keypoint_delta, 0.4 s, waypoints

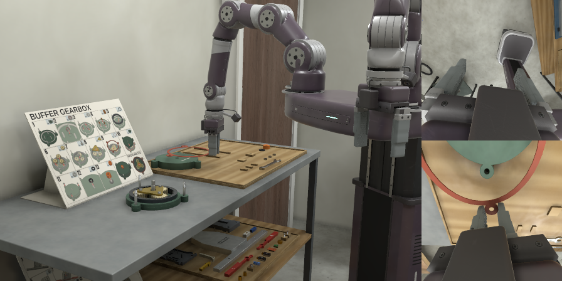R 17 405 1771, 0 100 0, 28 0 96, 24. L 343 209 985, 0 100 0, -42 0 91, 94. Base. Camera 483, 0 20 98, 100 -1 0

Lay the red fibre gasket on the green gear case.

R463487358509500522489500477 L500500500499500500499500500 B500500500
